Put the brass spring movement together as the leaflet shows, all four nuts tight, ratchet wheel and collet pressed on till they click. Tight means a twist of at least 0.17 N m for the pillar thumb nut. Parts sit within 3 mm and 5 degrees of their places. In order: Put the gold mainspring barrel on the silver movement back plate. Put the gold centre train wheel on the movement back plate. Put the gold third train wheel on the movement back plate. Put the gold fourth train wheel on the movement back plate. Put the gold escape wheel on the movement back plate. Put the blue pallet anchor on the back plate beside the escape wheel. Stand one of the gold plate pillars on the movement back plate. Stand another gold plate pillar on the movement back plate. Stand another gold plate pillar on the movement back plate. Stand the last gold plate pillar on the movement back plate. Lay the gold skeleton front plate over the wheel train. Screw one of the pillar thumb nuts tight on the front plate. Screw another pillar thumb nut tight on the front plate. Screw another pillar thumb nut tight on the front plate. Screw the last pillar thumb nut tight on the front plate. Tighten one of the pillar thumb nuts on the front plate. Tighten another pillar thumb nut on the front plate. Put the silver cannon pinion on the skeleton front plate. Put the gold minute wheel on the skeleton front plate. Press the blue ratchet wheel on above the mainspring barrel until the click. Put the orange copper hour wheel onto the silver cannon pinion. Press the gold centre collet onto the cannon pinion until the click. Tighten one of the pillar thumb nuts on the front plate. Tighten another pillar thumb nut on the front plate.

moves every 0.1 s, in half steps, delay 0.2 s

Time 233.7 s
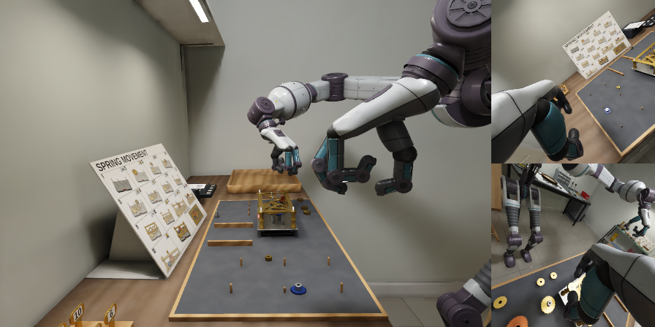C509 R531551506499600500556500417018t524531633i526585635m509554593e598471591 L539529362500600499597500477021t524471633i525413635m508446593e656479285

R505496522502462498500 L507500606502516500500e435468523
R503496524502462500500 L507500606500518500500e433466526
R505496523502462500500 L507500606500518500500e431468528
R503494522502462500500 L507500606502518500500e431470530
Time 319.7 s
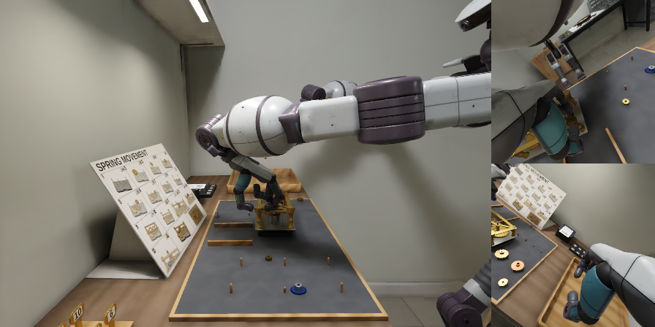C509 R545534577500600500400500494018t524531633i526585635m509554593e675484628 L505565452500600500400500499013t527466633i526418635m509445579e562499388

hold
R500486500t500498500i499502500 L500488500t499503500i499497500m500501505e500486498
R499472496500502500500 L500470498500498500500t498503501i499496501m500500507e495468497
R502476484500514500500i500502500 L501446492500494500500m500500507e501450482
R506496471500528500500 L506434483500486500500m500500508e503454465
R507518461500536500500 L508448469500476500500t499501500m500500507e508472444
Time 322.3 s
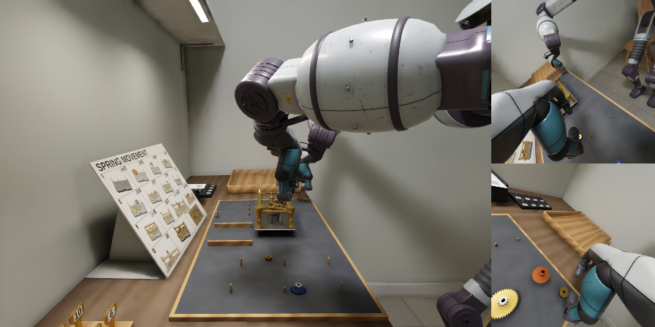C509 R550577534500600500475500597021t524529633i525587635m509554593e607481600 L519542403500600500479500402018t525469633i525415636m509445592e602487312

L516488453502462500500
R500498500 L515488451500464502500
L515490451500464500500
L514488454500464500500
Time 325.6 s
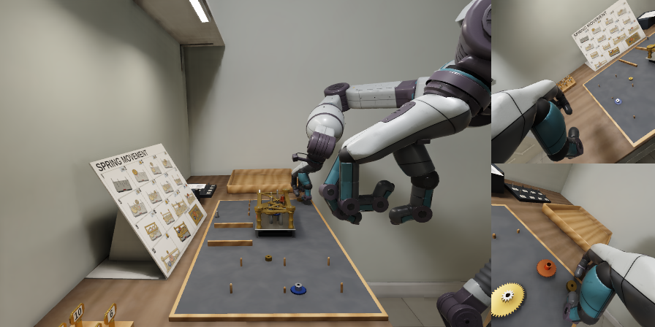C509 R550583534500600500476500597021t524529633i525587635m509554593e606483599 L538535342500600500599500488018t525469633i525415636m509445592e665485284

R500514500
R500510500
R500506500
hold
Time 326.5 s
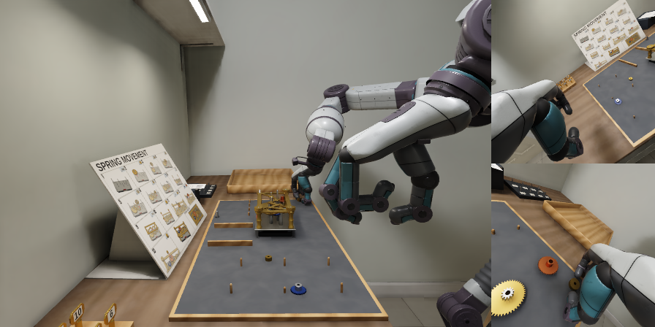C509 R550585534500600500476500597019t524531633i525586634m509554593e605485599 L538535342500600500599500488018t525469633i525415636m509445592e665485284

R502504498t500502500i500496501
Ri500496501
Rt500502500i500495501
Rt500502500
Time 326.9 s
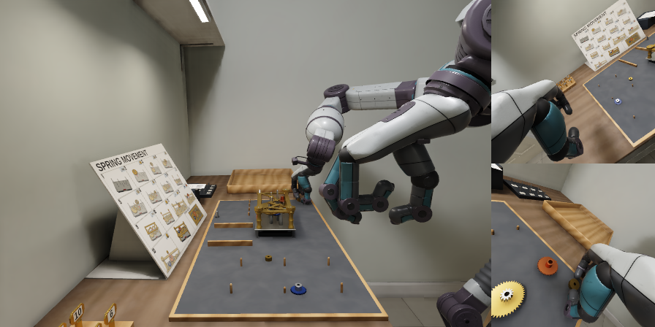C509 R550585534500600500476500597013t524535633i526583635m509554593e606485599 L538535342500600500599500488018t525469633i525415636m509445592e665485284

Rt500503500i500495500
Ri500495500
Rt500503500
Rt500499499i500499500
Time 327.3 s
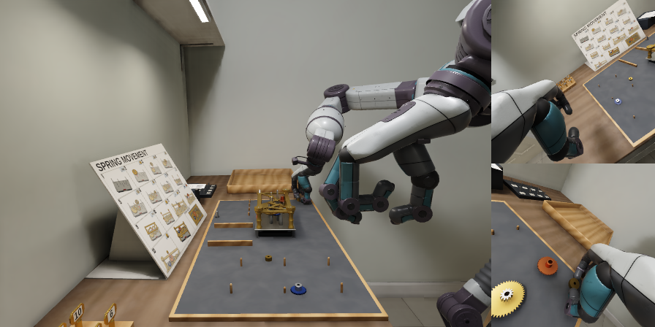C509 R550585534500600500476500597009t524537634i526579635m509554593e606485599 L538535342500600500599500488018t525469633i525415636m509445592e665485284

Rt501502498i501497498m500500497
Rt501504497i501494497m500499496
R500504498500500500500t501505498
Rt501505499i501494499m500500496
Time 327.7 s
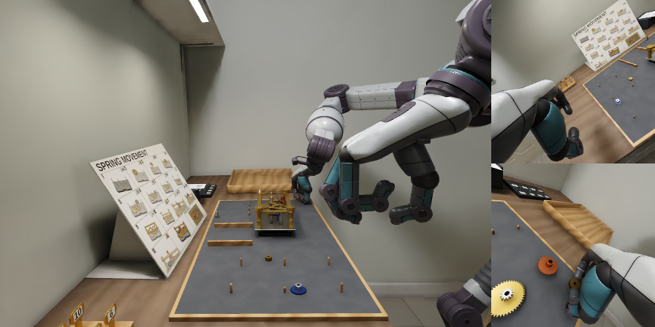C509 R550585534500600500476500597008t524537632i526578634m509554590e606485599 L538535342500600500599500488018t525469633i525415636m509445592e665485284

Rm500500496
Rm500500496
Rt500506498i501494499m500500496
hold
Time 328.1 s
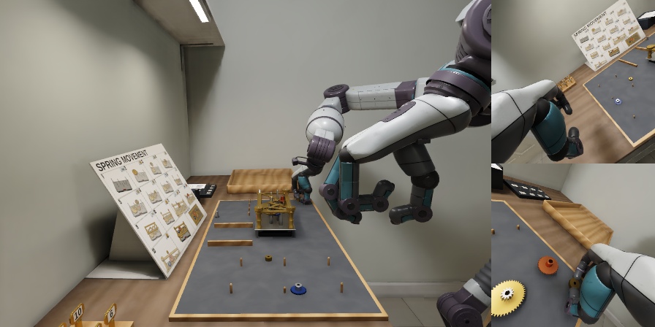C509 R550585534500600500476500597008t525537633i527577634m509553585e605485599 L538535342500600500599500488018t525469633i525415636m509445592e665485284

Rm500500496
hold
hold
Ri501494498m500501498
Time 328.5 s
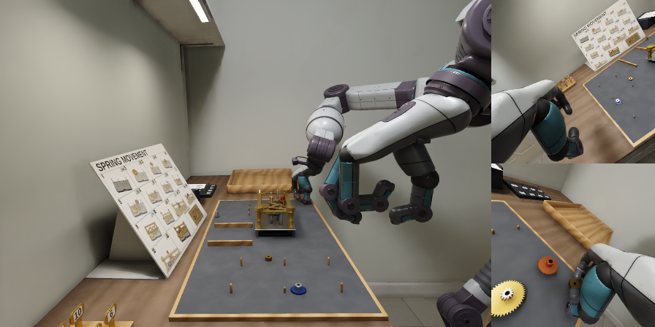C509 R550585534500600500476500597007t524538633i527577635m509553581e605485599 L538535342500600500599500488018t525469633i525415636m509445592e665485284

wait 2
R500500498t501506498m500502499
R500490498
R498476498500498500500
R489456493500490498500
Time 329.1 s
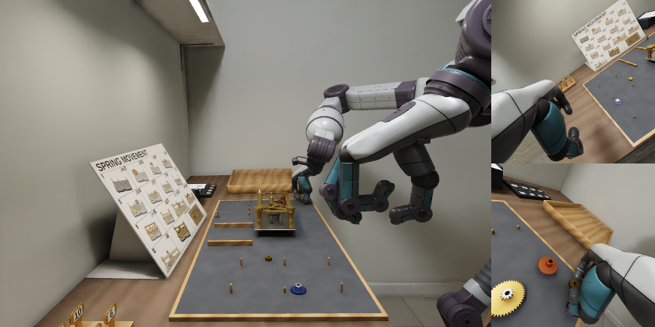C509 R550585534500600500476500597008t524538633i527577635m509555579e606485599 L538535342500600500599500488018t525469633i525415636m509445592e665485284

R480448487500480498500
R471458480501470496500e498468498
R464472477501466496500e493474493
R460480475499464496500e493478491
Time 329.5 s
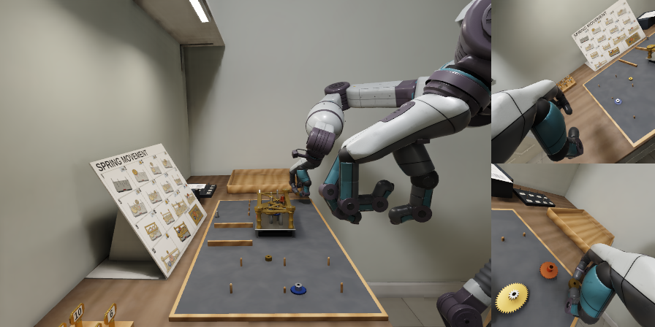C509 R548577532501600500469500595009t524538633i527577635m509556578e606481600 L538535342500600500599500488018t525469633i525415636m509445592e665485284

R462480477498464498500
R464480477498464498500
R464478477500464498500
R464480475499464496500
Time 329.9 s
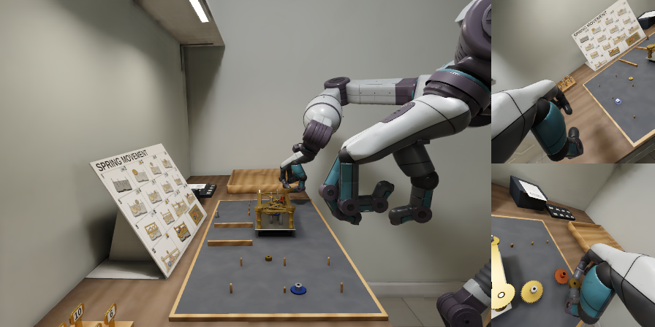C509 R539571527504600501442502582009t524538633i527577635m509556578e605475598 L538535342500600500599500488018t525469633i525415636m509445592e665485284

R462480475497464496500
R462480475495464497500
R464480477496464499500e504482501
R464480477496464499500
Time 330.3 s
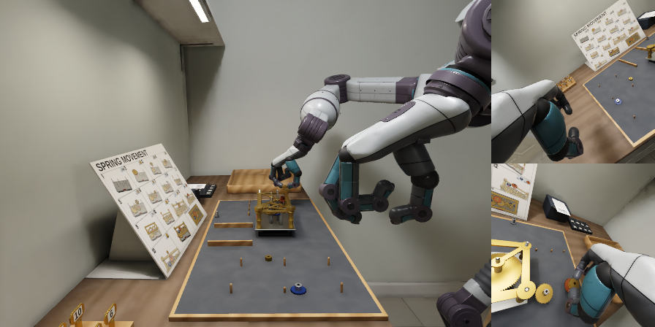C509 R531567521507600502423504563009t524538633i527577635m509556578e604472597 L538535342500600500599500488018t525469633i525415636m509445592e665485284

R462478477495464497500
R464480477495464497500
R462480477495464497500
R462480477495464497500
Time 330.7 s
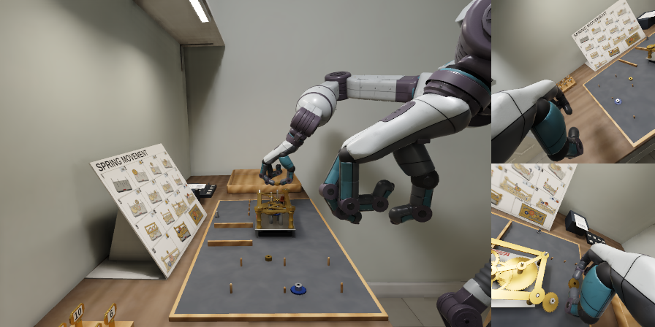C509 R525563517509600502410507543009t524538633i527577635m509556578e604470597 L538535342500600500599500488018t525469633i525415636m509445592e665485284

R462480475495464497500
R464480475495464497500
R464480475494464497500
R462480477494466497500e490490487
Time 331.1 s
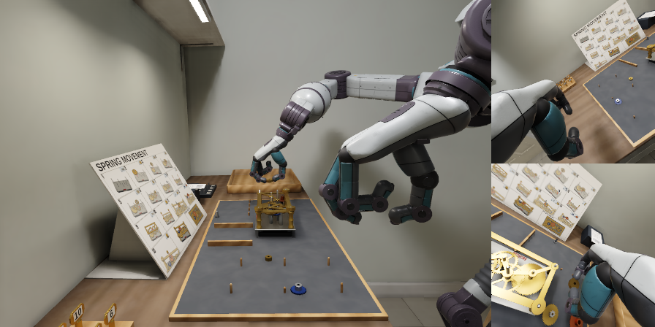C509 R517559511512599503402511517009t524538633i527577635m509556578e603468595 L538535342500600500599500488018t525469633i525415636m509445592e665485284

R462484477495466497500
R467498478495468497500
R471518482495472497500
R482530490496484499500
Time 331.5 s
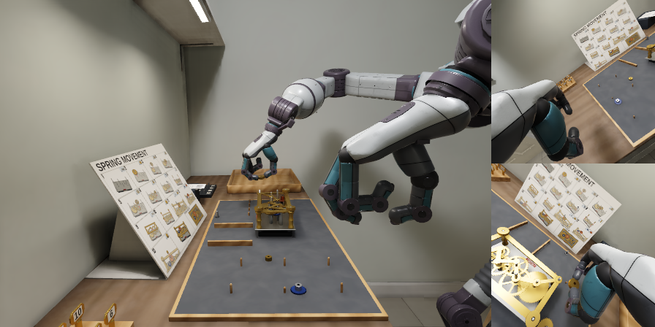C509 R508554505514599504402515487009t524538633i527577635m509556578e599467591 L538535342500600500599500488018t525469633i525415636m509445592e665486284

R494530497
R500518500498500500500
hold
Rt502506498
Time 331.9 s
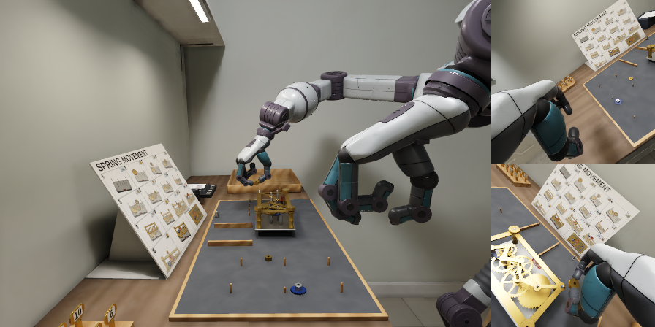C509 R505560503515599504404516477009t524538633i527577635m509556578e597470590 L538535342500600500599500488018t525469633i525415636m509445592e665486284

hold
R500502500
hold
hold
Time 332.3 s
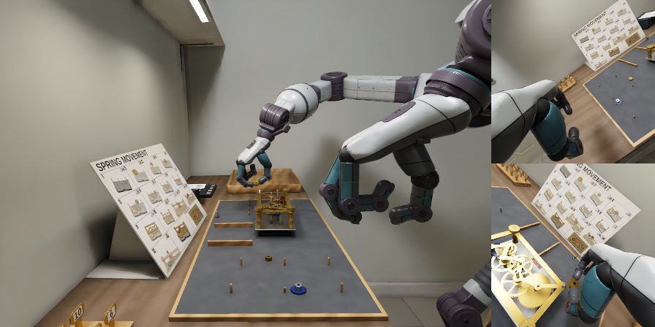C509 R505560503515599504404516477009t525538633i527577635m509556578e598471590 L538535342500600500599500488018t525469633i525415636m509445592e665486284

hold
hold
R505502495499500508500
R511506490496500515500
R513508490494500517500
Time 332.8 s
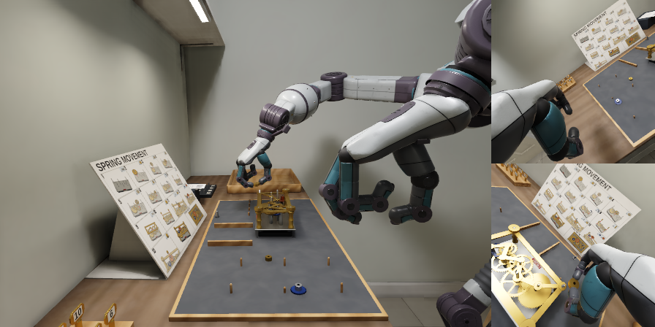C509 R505560503513599503404513477009t525537633i527577635m509556578e598471591 L538535342500600500599500488018t525469633i525415636m509445592e665486284

R513508490494500517500
R511506490496500515500e512508512
R507504493497500508500
R501502496
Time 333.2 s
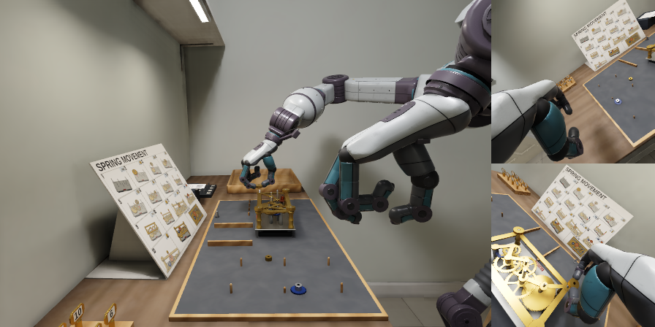C509 R507562501501600500403501476009t525537633i527577635m509556578e601474594 L538535343500600500599500488018t525469633i525415636m509445592e665485284

R500508500
R500506502500510502500
R500508502500520502500
R502510500500526500500
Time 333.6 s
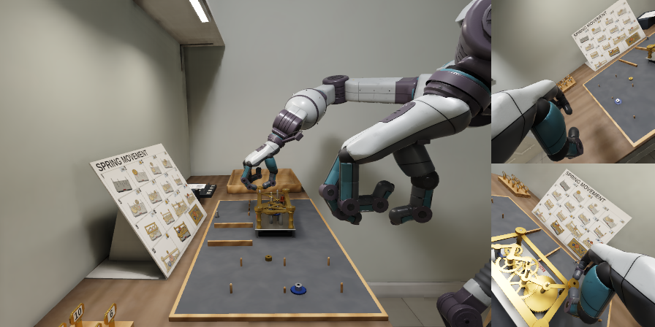C509 R507563500499600499402499479009t525537633i527577635m509556578e601474595 L538535342500600500599500488018t525469633i525415636m509445592e665485284

R502510498500526498500
R502506498500522500500
R502502500500518500500
R502500500502510500500
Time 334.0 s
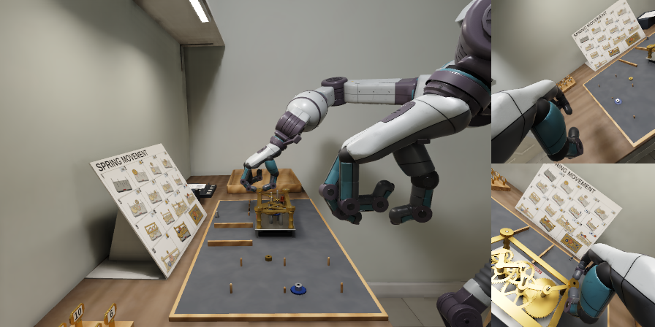C509 R507565500499600499400499497009t525538633i527577635m509556578e599476593 L538535342500600500599500488018t525469633i525415636m509445592e665485284

hold
hold
R500502500500502500500t501504499i501495498
R500502500500504500500t500502499i500498499
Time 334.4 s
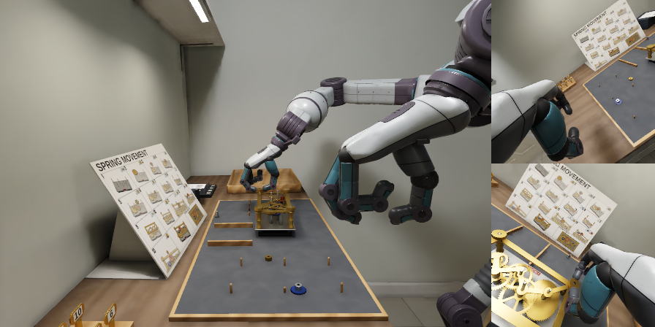C509 R508565500499600499400499502009t525538633i527577635m509556578e598476592 L538535342500600500599500488018t525469633i525415636m509445592e665485284

Rt500499500i500501500
hold
R500500500t500499500i500501500
R502498500502498498500i500501500
R508498501502496498500t500496501i499503500
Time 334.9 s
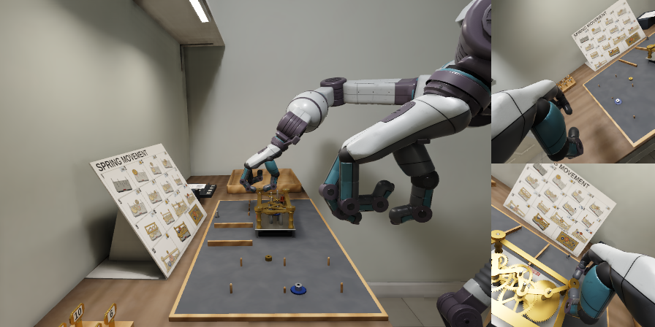C509 R508565500499600499400499503011t525536633i527578635m509556578e598477592 L538535342500600500599500488018t525469633i525415636m509445592e665485284

R515500504t500496500i499504500
R516500512t501497500e514494514
R515500520i500501499e516494516
R519500522i501498499e521500521
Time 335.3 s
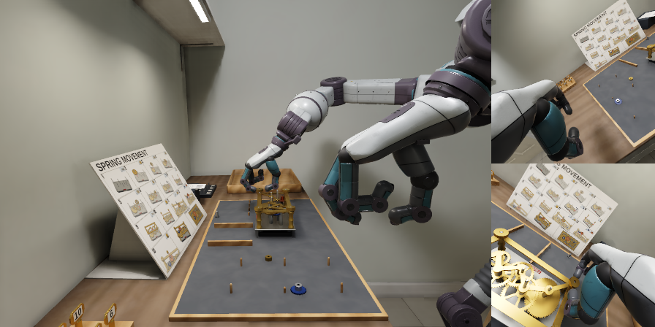C509 R509565501500600500400500502017t524533633i526585636m509556578e599476593 L538535342500600500599500488018t525469633i525415636m509445592e665485284

R515500520e519498518
R472500514i501496499
R430500504
R452504487t499501500i499500500m500499506
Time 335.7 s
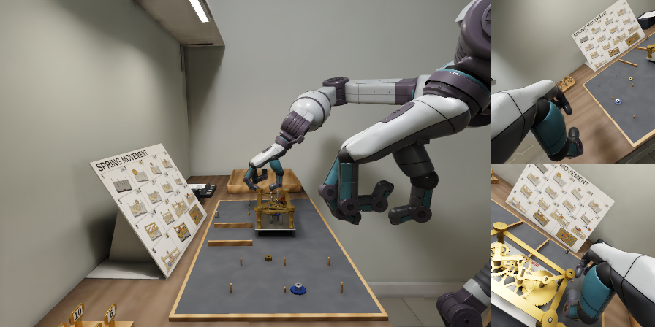C509 R512564505500600500400500502018t525532633i526584635m509556578e602475595 L538534343499600500599501488018t525469633i525415636m509445592e665485284

R492500475m500499507
R512498468m500500507
R507498461m500499506
R492500457t505500500
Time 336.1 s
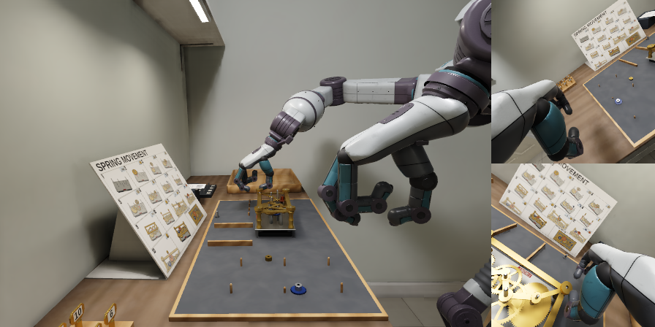C509 R504565503501600500400501502016t521533633i526583635m509555584e598476591 L537535343500600500599500488018t525469633i525415636m509445592e665485284

R482500458t506501499e474496471
R518500473t505503498e495492495
R562500493e519496522
R549494515t499501500m500500502e524494525
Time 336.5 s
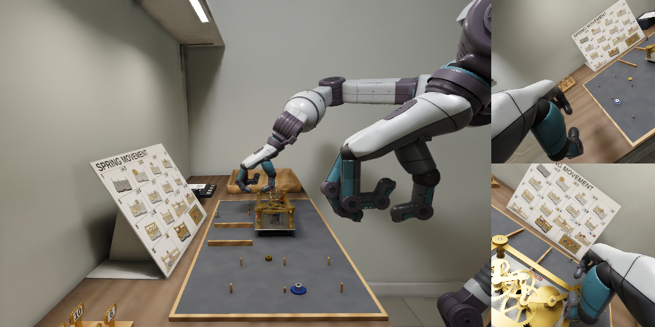C509 R504565495500600500400500501017t525532634i526583635m509554589e594476587 L538535342500600500599500488018t525469633i525415636m509445592e665486284

R510498529t498500500m500500503
R489500536
R494504545
R512502545
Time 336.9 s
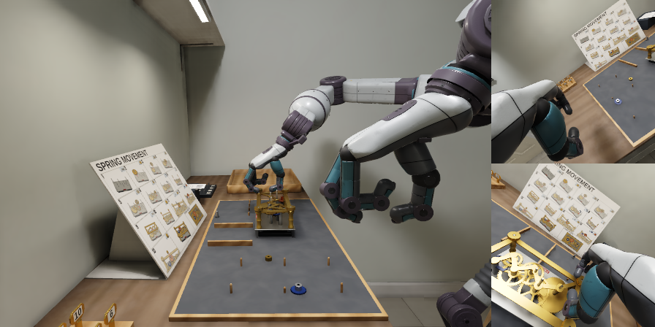C509 R511564497500600500400500501016t525533633i526586636m509554591e598475591 L538534342499600500599501488018t525469633i525415636m509445592e666485284

R519500538i500494499
R479498521i501493499
R434500503i500496499e474500475
R449502485i500501500e472496472
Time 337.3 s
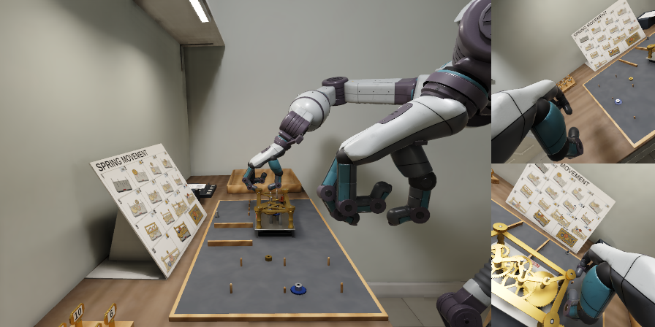C509 R512565506500600500400500502016t525533633i525584635m509554592e602476595 L538534343500600500599500488018t525469633i525415636m509445592e665485284

R492504475m500500501e483496482
R512498468
R507496463t502500500
R490496459t503500500
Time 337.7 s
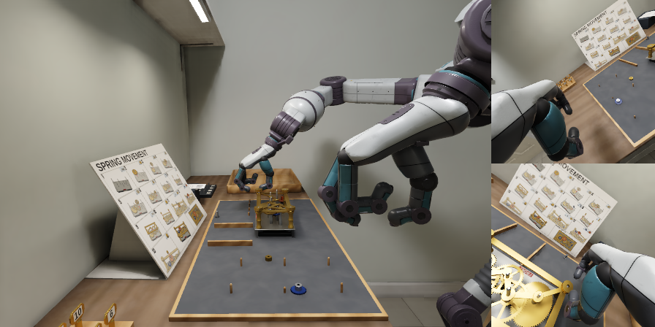C509 R504565503501600500400501502016t522533633i526583635m509554592e598475591 L537535342500600500599500488018t525469633i525415636m509445592e665485284

R483500464
R519502479t502502499
R564502495t501502499
R550498513t500501500
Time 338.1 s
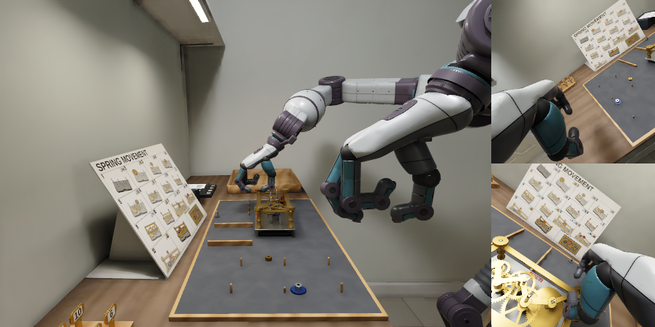C509 R504565495500600500400500502017t525532634i526584635m509554593e594475587 L538535342500600500599500488018t525469633i525415636m509445592e665485284

R508496527t499500500e514494514
R489500534
R492502546
R513504547i499495499
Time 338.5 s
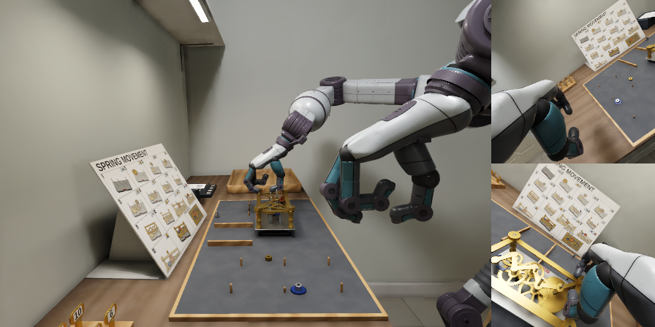C509 R511564497500600500400500501017t525533633i526586636m509554593e598475591 L538534342499600500599501488018t525469633i525415636m509445592e666485284

R519502538498502500500
R479500521i500493498
R434498503i500497499
R449502485i500501500e472494472
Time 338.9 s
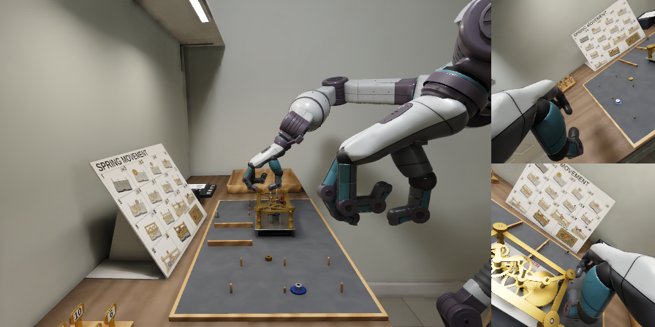C509 R512565506500600500400500502016t524532633i525584635m509554593e602476595 L538534343500600500599500488018t525469633i525415636m509445592e665485284

R492504473
R512498468
R505494463
R488498461t504501499
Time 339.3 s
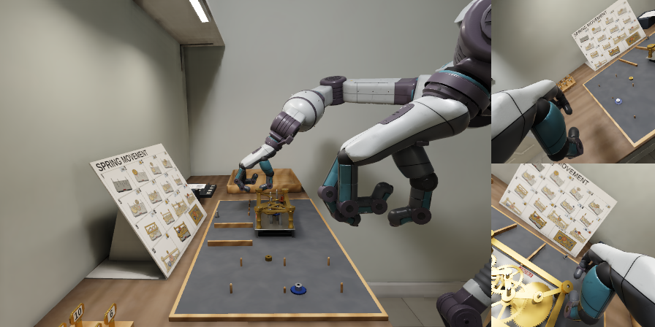C509 R504565502501600500400501502016t522532634i526583635m509554593e597475591 L537535342500600500599500488018t525469633i525415636m509445592e665486284

R483502464
R521504479
R564502495t501502499
R551496515t499501500e524494525
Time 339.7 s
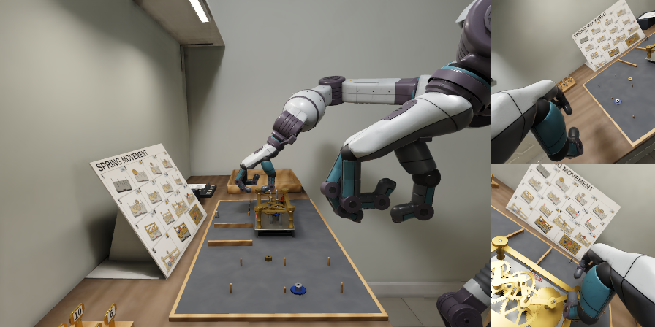C509 R504565495500600500400500502016t525532633i526584635m509554593e594476587 L538535342500600500599500488018t525469633i525415636m509445592e665486284

R508496527t499500500
R489500534
R492502544i499498499
R511502547
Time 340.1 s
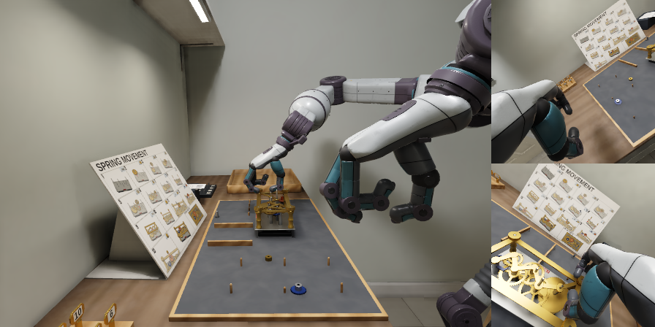C509 R511565497500600500400500501017t525533633i526586636m509554593e598475591 L538534342499600500599501488018t525469633i525415636m509445592e666485284

R518502540i500494498
R479500521i501493498
R436500503i500497499e472496472
R449502485i500500501
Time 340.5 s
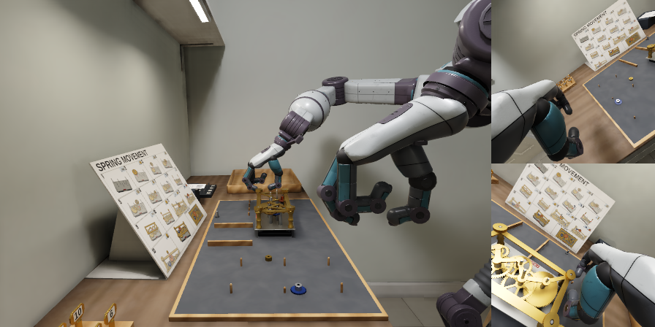C509 R512565506500600500400500502016t524532633i526584635m509554593e602476595 L538534343500600500599500488018t525469633i525415636m509445592e665485284

R490502473i500502501
R512498468
R507496463
R490498459t504501500
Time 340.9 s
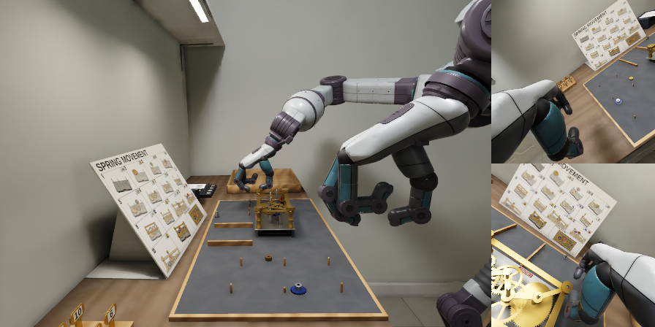C509 R504565503501600500400501502016t521532633i526583635m509554593e598475591 L537535342500600500599500488018t525469633i525415636m509445592e665486284

R483502462t504501500
R519504477t503503499
R564504495t501502499
R551498515t499500500
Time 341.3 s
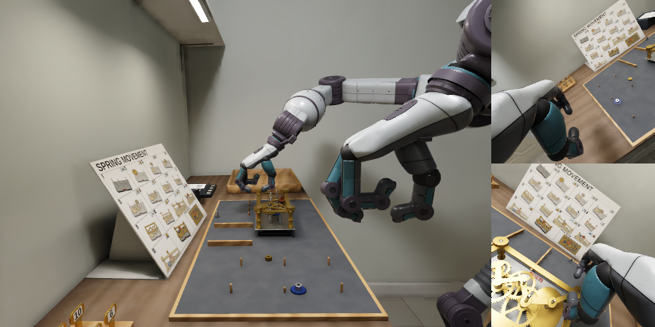C509 R504564496500600500400500502017t525531634i526584635m509554593e594475587 L538534342499600500599501488018t525469633i525415636m509445592e665485284

R508496525t499500500e514492514
R487498524
R485500524
R487502520
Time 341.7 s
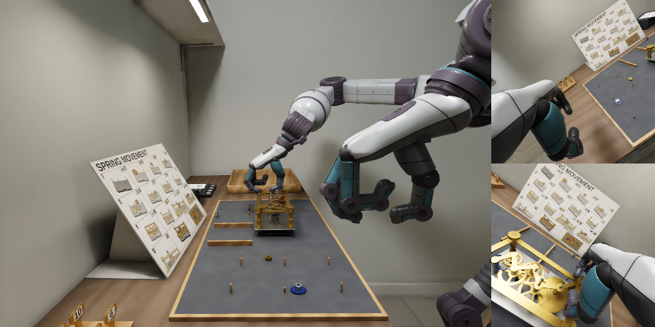C509 R511565497500600500400500501017t525533633i526586636m509554593e597475591 L538534342499600500599501488018t525469633i525415636m509445592e666485284

R486500514i499497499
R491498507i499497499
hold
Ri500500499
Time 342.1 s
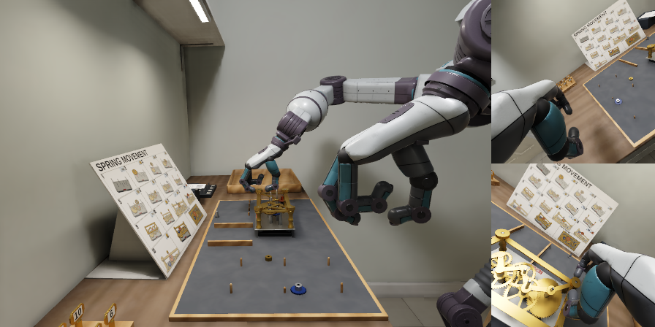C509 R508565500500600500400500502016t525533633i525584635m509554593e598475591 L538534343500600500599500488018t525469633i525415636m509445592e665485284

Ri500501500
hold
hold
R504500501
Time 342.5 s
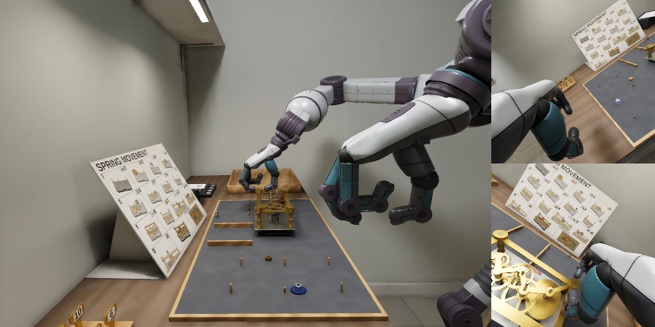C509 R508565500500600500400500502015t525533633i526583635m509554593e598475591 L538535342500600500599500488018t525469633i525415636m509445592e665485284

R509500505
R512500512
R513500520
R517500522i500498500
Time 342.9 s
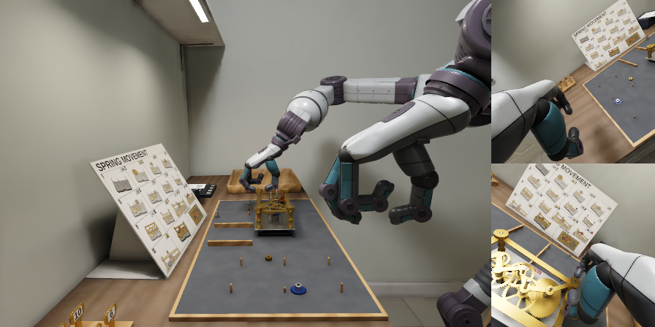C509 R509565501500600500400500502016t525533633i526584635m509554593e598475592 L538535342500600500599500488018t525469633i525415636m509445592e665485284

R513500520i500497500
R471500512
R432500504
R450502487e472494472
